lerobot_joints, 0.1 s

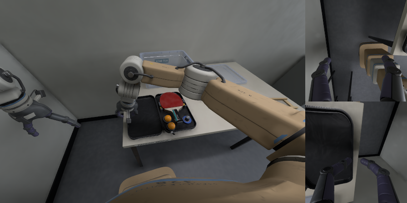R joints 83 -7 -78 69 -83 -22 77, 436 39 861, 22 21 -95, 7 97 23, 22, tips 0 -20 146, 0 19 146. L joints 118 41 -108 109 -84 18 -115, 381 299 947, 0 0 -100, 0 -100 0, 126, tips 0 75 146, 0 -74 147. Torso joints 453. Base. Head -15 48. Camera 103 -19 1320, 64 -17 -74, -26 -97 0
{"right_j1.pos": 83.2, "right_j2.pos": -7.1, "right_j3.pos": -77.9, "right_j4.pos": 69.2, "right_j5.pos": -82.9, "right_j6.pos": -21.8, "right_j7.pos": 76.9, "right_grip.pos": 17, "right_thumb_x.pos": 0.0, "right_thumb_y.pos": -19.7, "right_thumb_z.pos": 146.2, "right_index_x.pos": 0.0, "right_index_y.pos": 18.6, "right_index_z.pos": 146.4, "left_j1.pos": 118.4, "left_j2.pos": 41.3, "left_j3.pos": -107.9, "left_j4.pos": 108.9, "left_j5.pos": -83.9, "left_j6.pos": 18.2, "left_j7.pos": -114.6, "left_grip.pos": 100, "left_thumb_x.pos": 0.0, "left_thumb_y.pos": 74.6, "left_thumb_z.pos": 146.0, "left_index_x.pos": 0.0, "left_index_y.pos": -74.0, "left_index_z.pos": 146.6, "t1.pos": 452.9, "forward.pos": 0.0, "left.pos": 0.0, "turn_left.pos": 0.0, "pan.pos": -14.9, "tilt.pos": 47.9}

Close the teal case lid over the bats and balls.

{"right_j1.pos": 83.3, "right_j2.pos": -7.6, "right_j3.pos": -78.1, "right_j4.pos": 68.6, "right_j5.pos": -82.8, "right_j6.pos": -21.8, "right_j7.pos": 76.8, "right_grip.pos": 17, "right_thumb_x.pos": 0.0, "right_thumb_y.pos": -19.1, "right_thumb_z.pos": 146.3, "right_index_x.pos": 0.0, "right_index_y.pos": 18.5, "right_index_z.pos": 146.5, "left_j1.pos": 118.3, "left_j2.pos": 41.8, "left_j3.pos": -108.0, "left_j4.pos": 108.9, "left_j5.pos": -83.9, "left_j6.pos": 18.1, "left_j7.pos": -115.0, "left_grip.pos": 100, "left_thumb_x.pos": 0.0, "left_thumb_y.pos": 74.6, "left_thumb_z.pos": 146.0, "left_index_x.pos": 0.0, "left_index_y.pos": -74.0, "left_index_z.pos": 146.6, "t1.pos": 452.9, "forward.pos": 0.0, "left.pos": -0.2, "turn_left.pos": 0.0, "pan.pos": -14.9, "tilt.pos": 47.9}
